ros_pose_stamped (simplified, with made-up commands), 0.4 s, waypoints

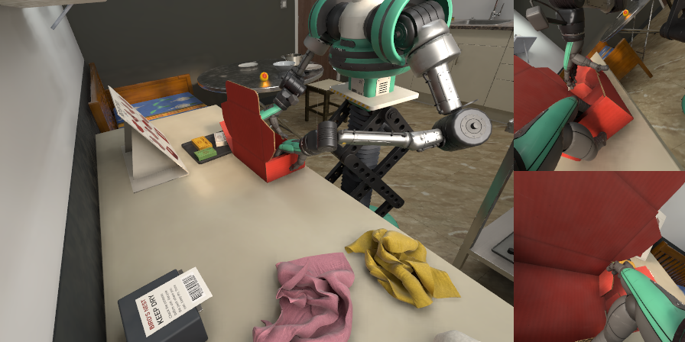R 405 -10 856, 13 6 -99, 97 -24 11, 96, tips 16 -36 106, 21 130 107, 4 132 107, -13 131 104, -31 125 83. L 370 169 829, 19 -21 -96, -22 94 -25, 4, tips 16 -42 121, 21 -60 124, 4 -61 124, -13 -62 121, -28 -64 110. Base. Camera 644 863 1298, -19 -82 -54, -96 27 -8
right_pose: {position: {x: 0.4045, y: -0.0098, z: 0.8565}, orientation: {x: 0.783, y: 0.618, z: 0.069, w: 0.015}}
right_gripper: {position: 0.0960}
right_thumb: {thumb_x: 0.0162, thumb_y: -0.0360, thumb_z: 0.1057}
right_index: {index_x: 0.0209, index_y: 0.1301, index_z: 0.1071}
right_middle: {middle_x: 0.0042, middle_y: 0.1318, middle_z: 0.1073}
right_ring: {ring_x: -0.0126, ring_y: 0.1310, ring_z: 0.1041}
right_little: {little_x: -0.0310, little_y: 0.1250, little_z: 0.0833}
left_pose: {position: {x: 0.3696, y: 0.1691, z: 0.8290}, orientation: {x: -0.123, y: 0.982, z: -0.117, w: 0.080}}
left_gripper: {position: 0.0039}
left_thumb: {thumb_x: 0.0158, thumb_y: -0.0417, thumb_z: 0.1207}
left_index: {index_x: 0.0213, index_y: -0.0601, index_z: 0.1241}
left_middle: {middle_x: 0.0041, middle_y: -0.0611, middle_z: 0.1238}
left_ring: {ring_x: -0.0126, ring_y: -0.0625, ring_z: 0.1205}
left_little: {little_x: -0.0276, little_y: -0.0645, little_z: 0.1097}
base: {forward: 0.0000, left: 0.0000, turn_left: 0.000}

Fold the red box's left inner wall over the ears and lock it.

right_pose: {position: {x: 0.4047, y: -0.0094, z: 0.8529}, orientation: {x: 0.784, y: 0.617, z: 0.064, w: 0.009}}
right_thumb: {thumb_x: 0.0151, thumb_y: -0.0373, thumb_z: 0.1055}
right_index: {index_x: 0.0207, index_y: 0.1292, index_z: 0.1079}
right_middle: {middle_x: 0.0042, middle_y: 0.1248, middle_z: 0.1113}
right_ring: {ring_x: -0.0126, ring_y: 0.1309, ring_z: 0.1042}
right_little: {little_x: -0.0310, little_y: 0.1255, little_z: 0.0836}
left_pose: {position: {x: 0.3699, y: 0.1705, z: 0.8296}, orientation: {x: -0.125, y: 0.978, z: -0.145, w: 0.081}}
left_gripper: {position: 0.0000}
left_thumb: {thumb_x: 0.0189, thumb_y: -0.0600, thumb_z: 0.1124}
left_index: {index_x: 0.0203, index_y: -0.0452, index_z: 0.1189}
left_middle: {middle_x: 0.0041, middle_y: -0.0541, middle_z: 0.1218}
left_ring: {ring_x: -0.0124, ring_y: -0.0607, ring_z: 0.1198}
left_little: {little_x: -0.0267, little_y: -0.0616, little_z: 0.1086}
